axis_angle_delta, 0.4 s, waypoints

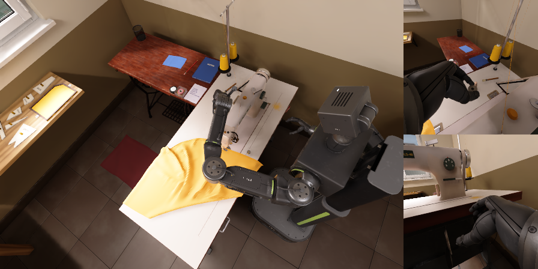R 251 -252 735, 70 49 -53, 70 -62 36, 64, tips 13 1 105, 17 78 105, 3 77 106, -11 78 102, -23 79 90. L 574 -62 1027, -12 -63 -77, -99 9 8, 7, tips 13 -26 104, 13 -53 105, 6 -38 54, -9 -36 48, -19 -35 44. Base. Camera 152 500 1945, 37 -30 -88, -78 -61 -12

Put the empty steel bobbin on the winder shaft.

right position: 0.0 0.1 0.1; thumb: 0.0 0.0 0.0; index: 0.0 0.0 0.0; middle: 0.0 0.0 0.0; ring: 0.0 -0.1 0.0; little: 0.0 0.0 0.0
left position: -6.3 -8.0 0.7; rotation: -0.14 -0.34 0.93 10.2; gripper: 0.0; thumb: 0.0 -0.5 -0.1; index: 0.1 0.6 -0.1; middle: 0.0 0.1 0.1; ring: 0.0 0.0 0.0; little: 0.0 0.0 0.0
base: 0.0 0.0 0.0
